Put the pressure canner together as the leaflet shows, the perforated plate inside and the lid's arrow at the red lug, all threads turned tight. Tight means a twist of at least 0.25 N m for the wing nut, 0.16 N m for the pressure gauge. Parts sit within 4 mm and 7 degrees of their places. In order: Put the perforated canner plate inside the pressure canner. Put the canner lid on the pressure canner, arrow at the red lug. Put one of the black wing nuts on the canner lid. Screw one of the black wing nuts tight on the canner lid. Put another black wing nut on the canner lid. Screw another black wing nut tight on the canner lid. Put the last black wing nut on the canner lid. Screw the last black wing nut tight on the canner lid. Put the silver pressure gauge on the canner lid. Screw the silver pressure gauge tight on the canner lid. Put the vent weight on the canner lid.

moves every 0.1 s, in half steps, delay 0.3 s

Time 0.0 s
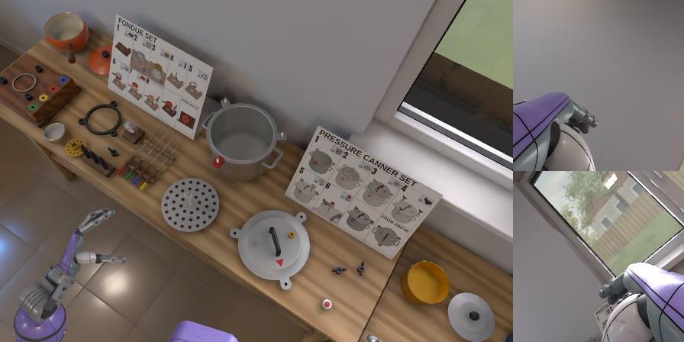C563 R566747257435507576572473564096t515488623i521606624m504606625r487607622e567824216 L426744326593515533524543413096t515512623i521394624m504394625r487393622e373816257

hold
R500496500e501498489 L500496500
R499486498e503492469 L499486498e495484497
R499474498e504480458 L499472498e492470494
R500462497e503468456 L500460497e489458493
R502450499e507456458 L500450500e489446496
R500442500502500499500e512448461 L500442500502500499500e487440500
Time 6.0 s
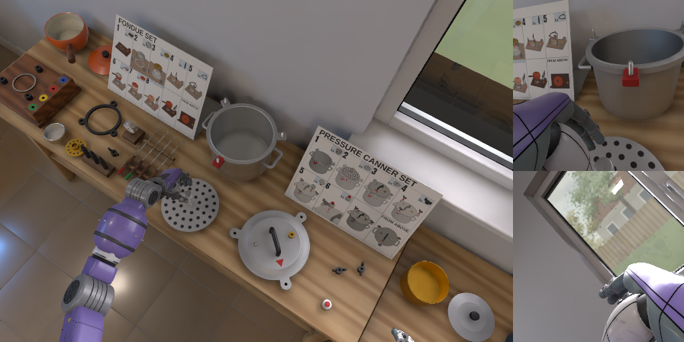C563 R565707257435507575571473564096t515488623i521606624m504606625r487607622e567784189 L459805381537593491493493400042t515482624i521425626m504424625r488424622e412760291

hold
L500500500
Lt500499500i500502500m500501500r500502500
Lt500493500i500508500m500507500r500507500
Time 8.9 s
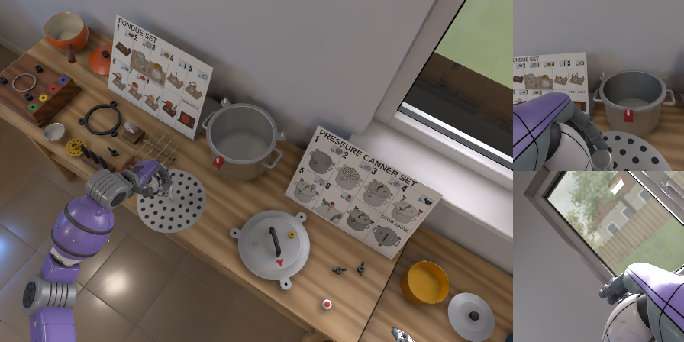C563 R565707257435507575571473565096t515488623i521606624m504606625r487607622e567784189 L450750360537593492493494400018t515471624i521437626m504438625r488443622e390745290

L482440444
L488456461e483476496
L493476480e486482496
hold
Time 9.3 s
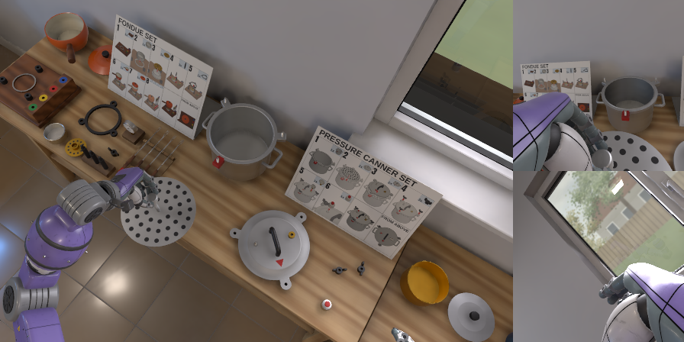C563 R565707257435507575571473564096t515488623i521606624m504606625r487607622e566783189 L446733345537593492493494400018t515471624i521437626m504438625r488443622e385739289

hold
hold
hold
B501501499
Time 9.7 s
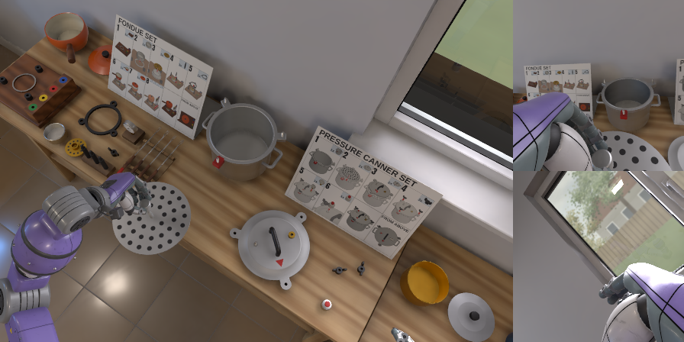C563 R565707257435507575571473564096t515488623i521606624m504606625r487607622e567783189 L444729341536593491493494400018t515471624i521437626m504438625r488443622e383736288

B503504497
L500500500 B506508495
B509512493
B512515490
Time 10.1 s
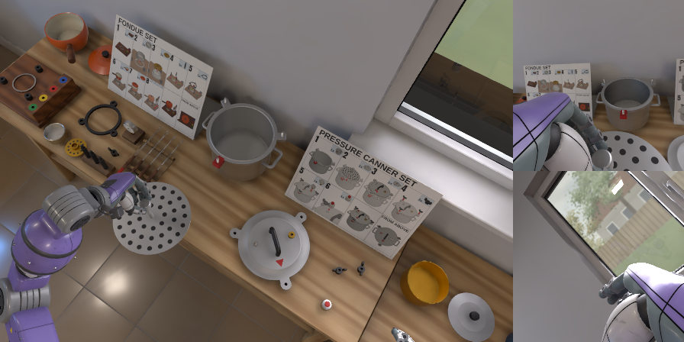C563 R566707256435507576572473564096t515488623i521606624m504606625r487607622e566783189 L445729341537593491493494400018t515471624i521437626m504438625r488443622e383736289

B515518487
B518521485
B520524484
B522527482
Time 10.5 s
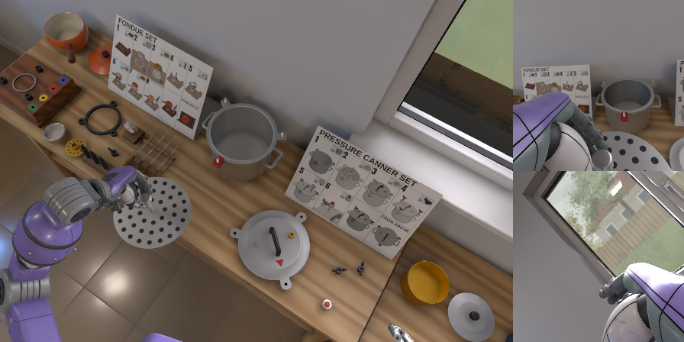C563 R563707260437507577573473562096t515488623i521606624m504606625r487607622e562783193 L445729348536593490490494401018t515471624i521437626m504438625r488443622e382736298

B524529480
B526532478
B528534477
B530535476
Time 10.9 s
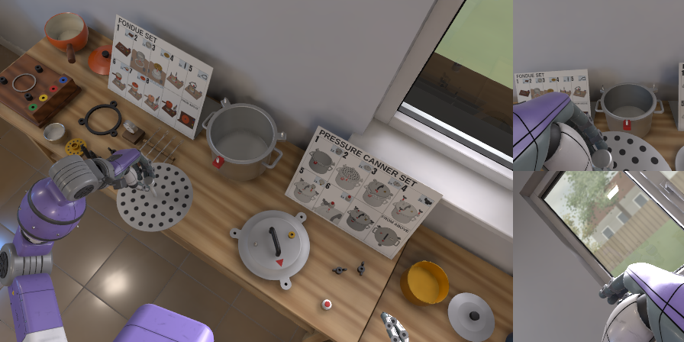C563 R559707266440507580576473559096t515488623i521606624m504606625r487607622e554783200 L445729359536593489485493401018t515471624i521437626m504438625r488443622e380736314

B531537475
B532539473
Lt503485496 B532539473
B533539472
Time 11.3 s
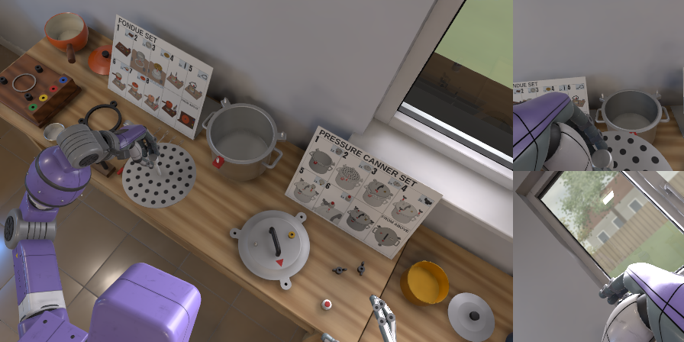C563 R554706275446507584580473554096t515488623i521606624m504606625r487607622e545783210 L447729376535593486479494402018t515471624i521437626m504438625r488443622e379736336

B534540472
B534541472
B534540473
B533539473
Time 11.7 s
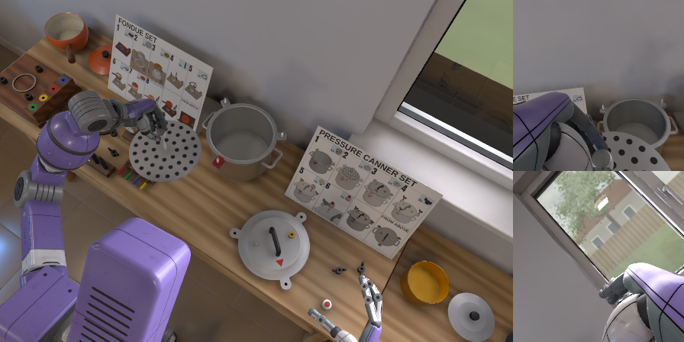C563 R550706286453507588584473547096t515488623i521606624m504606625r487607622e535783222 L450729395534593484471494405018t516471624i521437626m504438625r488443622e379736361

B532538473
B531538474
B530536475
B529535476
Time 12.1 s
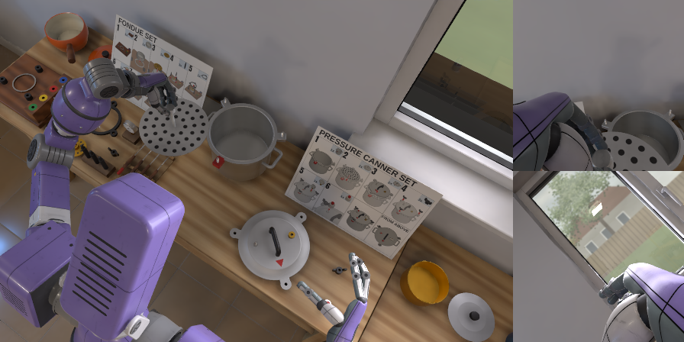C563 R546707298460507591587473540096t515488623i521606624m504606625r487607622e526783235 L455729415532593481464493407018t516471624i521437626m504438625r488443622e382736386

L500498500 B527532478
B524529480
B523527481
B520524483
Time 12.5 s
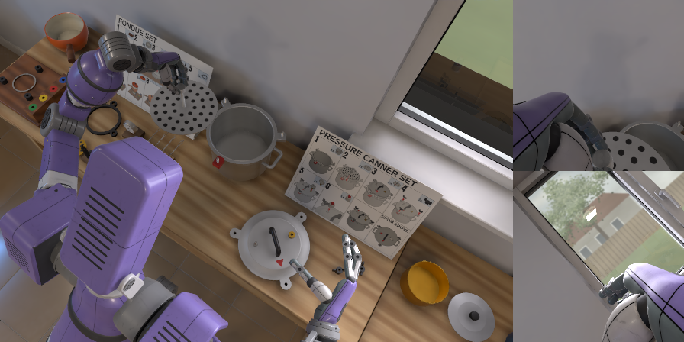C563 R543707309467507594590473534096t515488623i521606624m504606625r487607622e519784247 L461729432531593478457493410018t516471624i521437626m504438625r488443622e385736407

B517522486
B514518488
B512515490
B510512492
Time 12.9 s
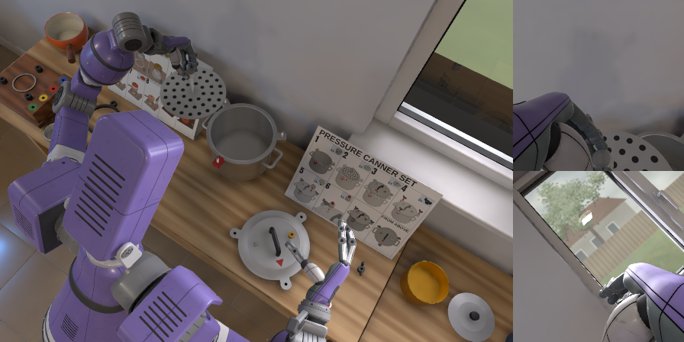C563 R541707317472507596592473529096t515488623i521606624m504606625r487607622e514783256 L466729444530593477452493412018t516471624i521437626m504438625r488443622e389736422

B507508494
B504504497
hold
hold
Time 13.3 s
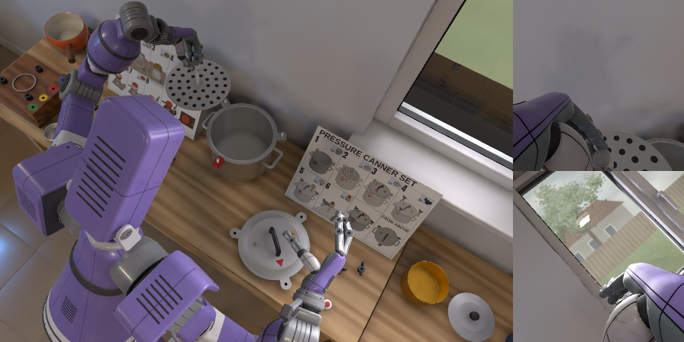C563 R541707321474507596592473527096t515488623i521606624m504606625r487607622e512783260 L469729450529593476450493414018t516471624i521437626m504438625r488443622e391736430

hold
hold
hold
L515508493500506500500
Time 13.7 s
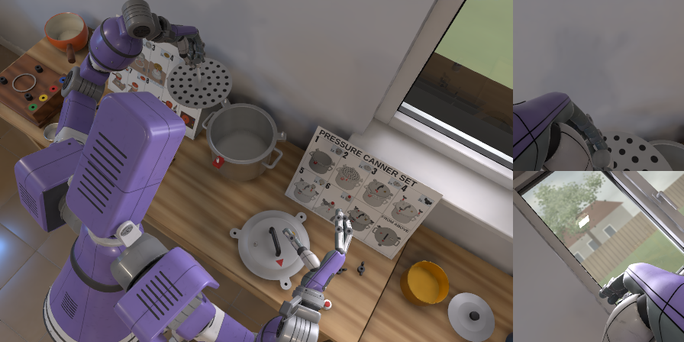C563 R541707321474507596593473527096t515488623i521606624m504606625r487607622e512783260 L469729450529593476450493414018t516471624i521437626m504438625r488443622e391736430

L532518482500512500500
L555534470502518499500t501485495i500511496m500503499
L572544464503522500500
L580556459503526500500
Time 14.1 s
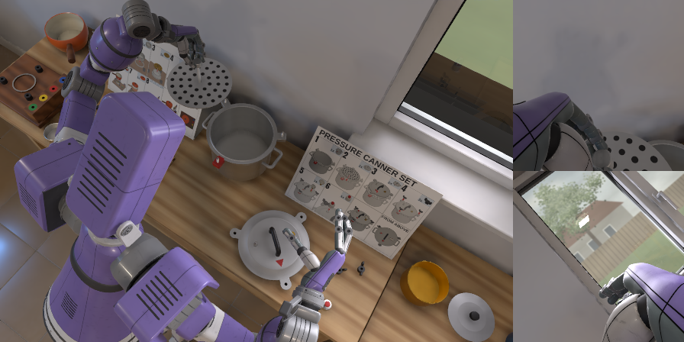C563 R540707321474507596593473527096t515488623i521606624m504606625r487607622e512783260 L472731449528593475446493416018t516471624i521437626m504438625r488443622e393738430

L582562455503528500500
L579570458502528499500
L573574460502526499500
L563580466502520499500
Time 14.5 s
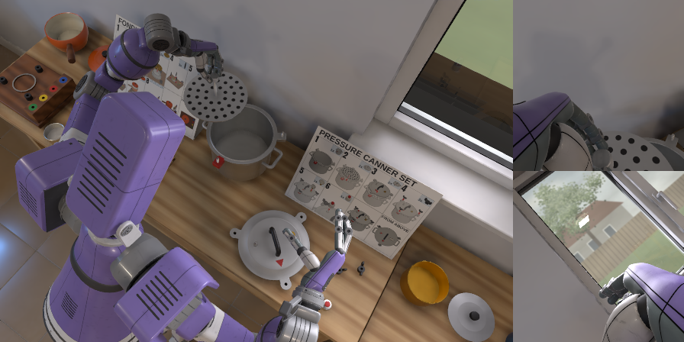C563 R541707321474507596593473527096t515488623i521606624m504606625r487607622e512783260 L486740442524593473434495425018t515470624i522437626m504438625r488443622e402744429

L548578473502516499500t502484496
L530568483502510499500
L515548493
L504524499500502500500
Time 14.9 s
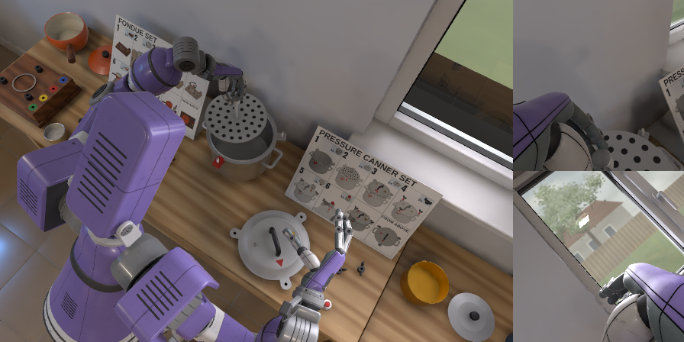C563 R541707321474507596593473527096t515488623i521606624m504606625r487607622e512783260 L500756434519594470422495437018t515470624i522437626m504438625r488443622e409752426

hold
L499498498500500500500
Lt503485496
L500498500
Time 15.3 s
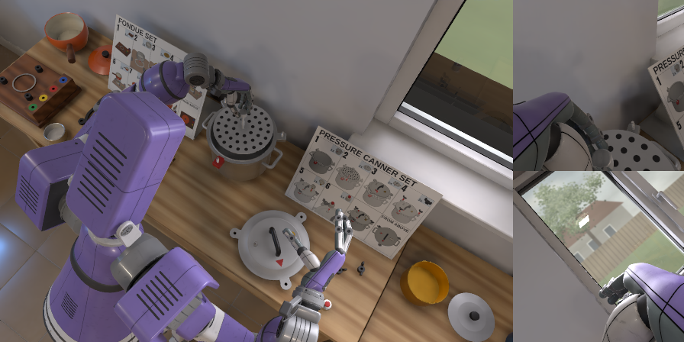C563 R541707321474507596593473527096t515488623i521606624m504606625r487607622e512783260 L503765432518594470420496440018t515470624i522437626m504437625r488443622e409755424

L500502500
L500514500503500503500
L498532501502500506500
L498554501t502486496i498511497
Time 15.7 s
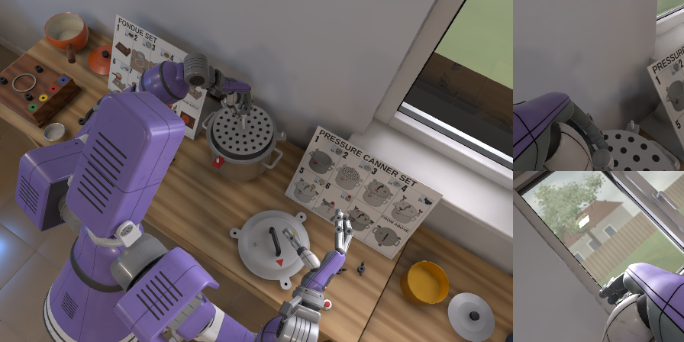C563 R541707321474507596593473527096t515488623i521606624m504606625r487607622e512783260 L503764432518594470420496440018t516470624i522437626m504438625r488443622e409755424

L500570500501500502500
L500582500
L500580500
L500580500t501487496m500503499e481526487
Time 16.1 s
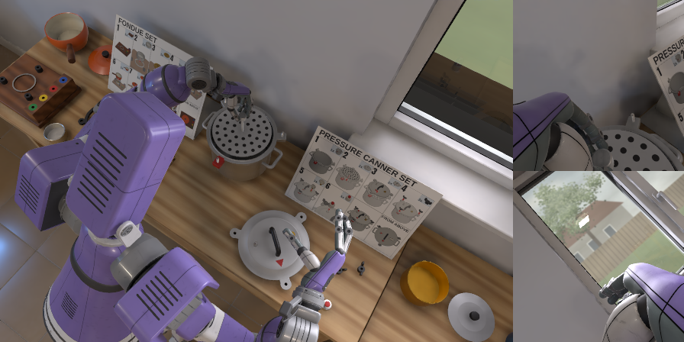C563 R541707321474507596593473527096t515488623i521606624m504606625r487607622e512783260 L502773432515594471420494440018t516470624i521436626m504438625r488443622e407759423

L500580500t501488496i500511497
L498578501
L499576498
L500560500t502486496
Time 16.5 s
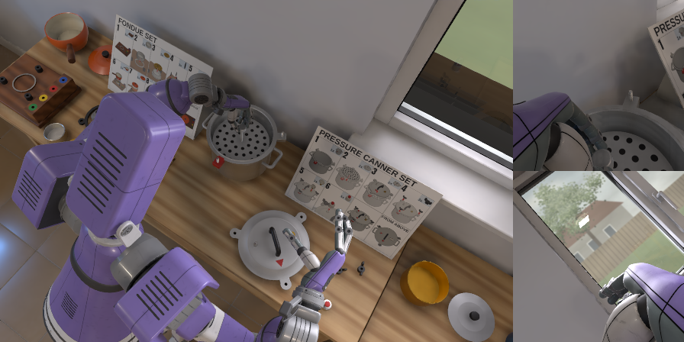C563 R541707321474507596593473527096t515488623i521606624m504606625r487607622e512783260 L503790432515595471420494440018t516470624i521436626m504438625r488443622e404765420

L500544500t502485496i499512496
L500528500
L500518500
L500508500
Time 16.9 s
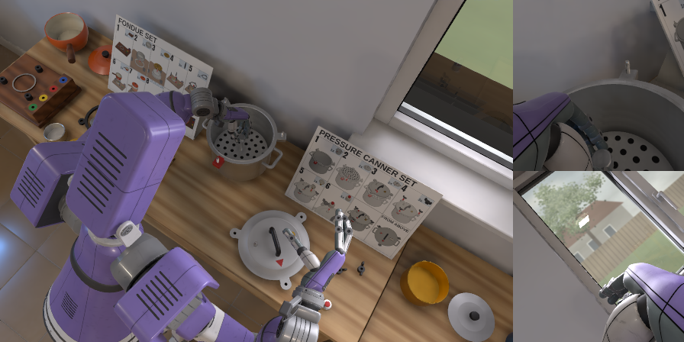C563 R541707321474507596593473527096t515488623i521606624m504606625r487607622e512783260 L503804432515594471420494440018t516470624i521437626m504438625r488443622e403770416

hold
hold
hold
Lt501493498i500505498m500502499
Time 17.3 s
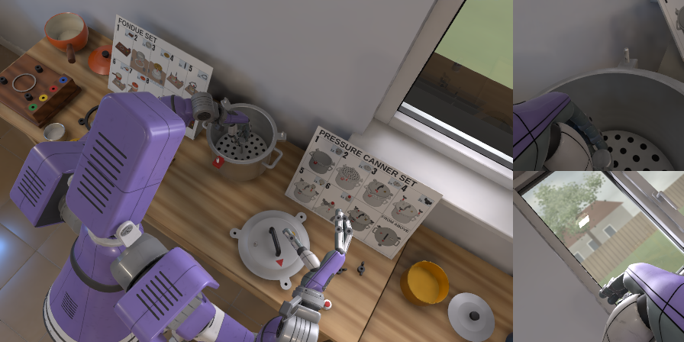C563 R541707321474507596593473527096t515488623i521606624m504606625r487607622e512783260 L503807432515595471420495440018t516470624i521437626m504438625r488443622e403771416

Lt499500500i500501500m500501500
Lt500501500i500499500m500499500r500499500
Lt500501500i500498500m500498500r500498500
Lt500502500i500498500m500497500r500497500
Lt500502500i500497500m500497500r500496500
Lt500508500i500491500m500492500r500487500
Lt500508500i500490499m500490500r500489500
Li500493499r500489500
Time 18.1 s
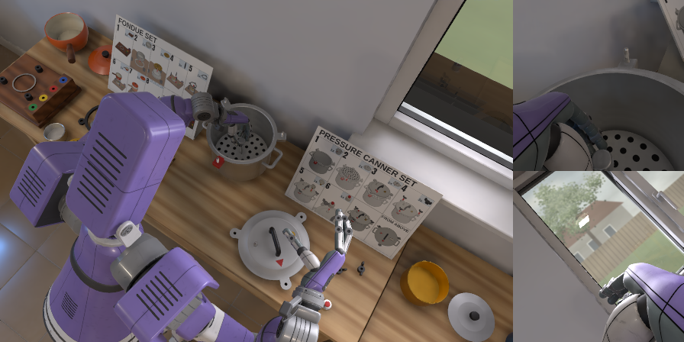C563 R541707321474507596593473527096t515488623i521606624m504606625r487607622e512783260 L503807432515595471420495440025t515474624i521434626m504435625r488440622e403771416

Lr500493500
Lt500499500i500502500m500501500r500498500
L500486500
L500468500
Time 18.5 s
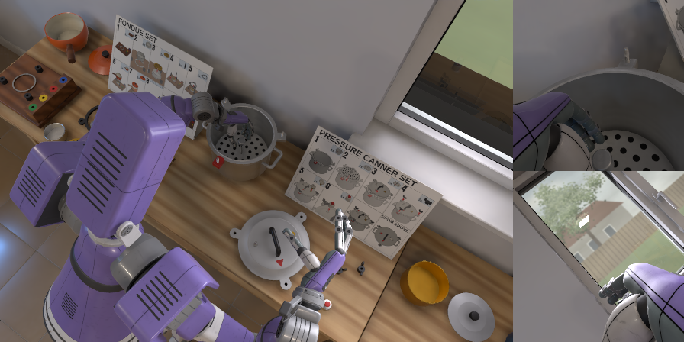C563 R541707321474507596593473527096t515488623i521606624m504606625r487607622e512783260 L503807432515595471420495440042t515481624i521424625m504425625r488425622e403771416

L500446500
L500434500
L500424500
L500424500
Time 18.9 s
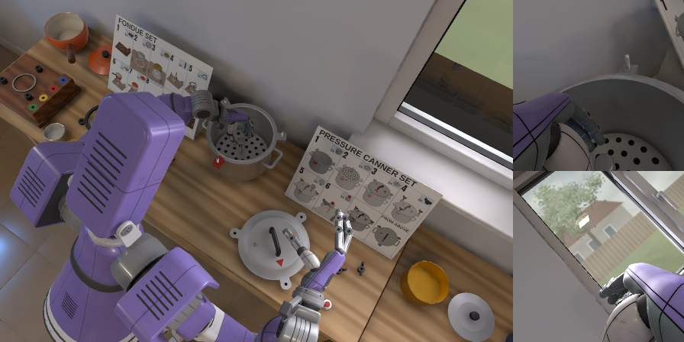C563 R541707321474507596593473527096t515488623i521606624m504606625r487607622e512783260 L502801432515595471420495440038t515480624i521427625m504427625r488426622e403769417

L501422492502500499500
L503426479503502495500
L508442444512502480500
L509472401521500459500
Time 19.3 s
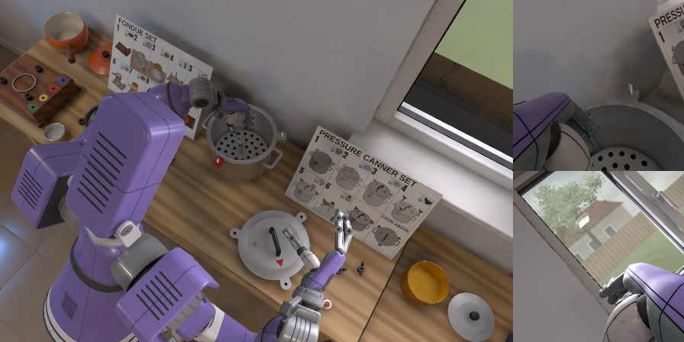C563 R541707321474507596593473527096t515488623i521606624m504606625r487607622e512783260 L502786432516595472420495440038t515480624i521427625m504427625r488426622e405764420

L512502373526500444500
L512516370530502442500
L516526369529504453500
L519534370527506464500e491584408
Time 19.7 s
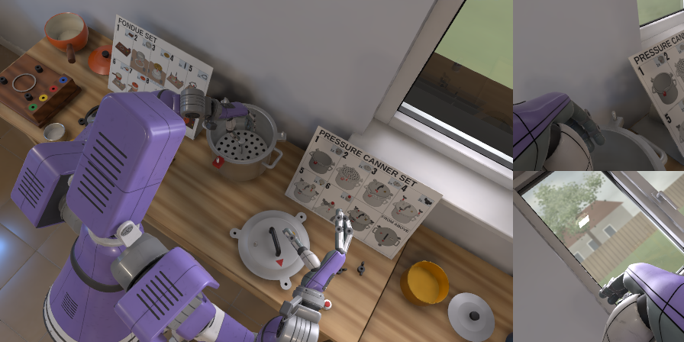C563 R541707321474507596593473527096t515488623i521606624m504606625r487607622e512784260 L505779415539591484422523441038t515480624i521427625m504427625r488426622e398771416

L524540366529508476500
L525544367530510486500
L528546368529508494500
L529552369528506500500e533546402
